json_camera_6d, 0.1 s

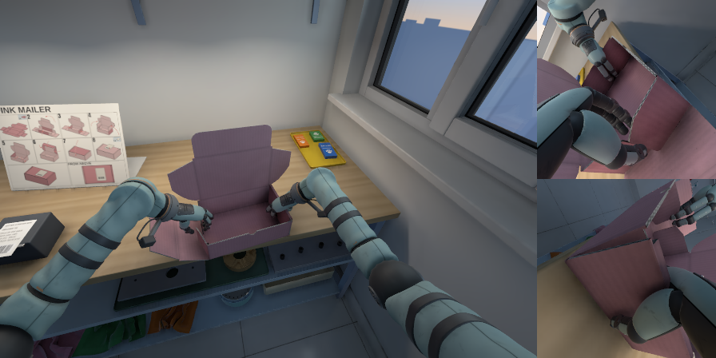R 31 114 730, -11 45 89, -97 15 -20, 4, tips 13 31 103, 20 47 104, 4 49 104. L -194 138 605, -8 65 76, -91 26 -32, 23, tips 13 -22 104, 18 -57 105, 3 -58 105. Base. Head -7 33. Camera 1378, 2 -76 -65
{"right": {"position": [0.031, 0.114, 0.730], "rotation": [0.226, 0.881, -0.416, -0.967, 0.153, -0.201], "gripper": 0.004, "thumb": [0.013, 0.031, 0.103], "index": [0.020, 0.047, 0.104], "middle": [0.004, 0.049, 0.104]}, "left": {"position": [-0.194, 0.138, 0.605], "rotation": [0.404, 0.715, -0.571, -0.911, 0.260, -0.319], "gripper": 0.023, "thumb": [0.013, -0.022, 0.104], "index": [0.018, -0.057, 0.105], "middle": [0.003, -0.058, 0.105]}, "base": [0.000, 0.000, 0.000], "head": [-0.122, 0.577]}

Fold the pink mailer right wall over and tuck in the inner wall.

{"right": {"position": [0.031, 0.114, 0.731], "rotation": [0.226, 0.884, -0.410, -0.967, 0.152, -0.206], "gripper": 0.000, "thumb": [0.016, 0.062, 0.086], "index": [0.016, 0.030, 0.096], "middle": [0.004, 0.040, 0.100]}, "left": {"position": [-0.195, 0.159, 0.623], "rotation": [0.404, 0.715, -0.570, -0.911, 0.260, -0.320], "gripper": 0.015, "thumb": [0.013, -0.023, 0.104], "index": [0.018, -0.056, 0.105], "middle": [0.003, -0.057, 0.105]}, "base": [0.000, 0.000, 0.000], "head": [-0.122, 0.577]}
